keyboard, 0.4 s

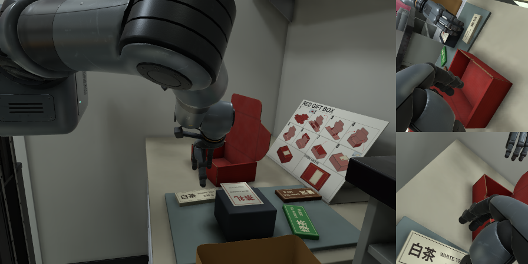R 23 316 674, 0 100 1, -11 -1 99, 88, tips 16 -6 123, 28 99 125, 6 99 124, -17 99 121. L 0 238 1083, 40 91 10, -22 0 98, 96, tips 16 13 122, 29 -106 123, 6 -107 125, -18 -107 121. Base. Camera 1275, 1 27 96, 100 -5 0

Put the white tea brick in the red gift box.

R> a6 f6 w2 q10 L> x1
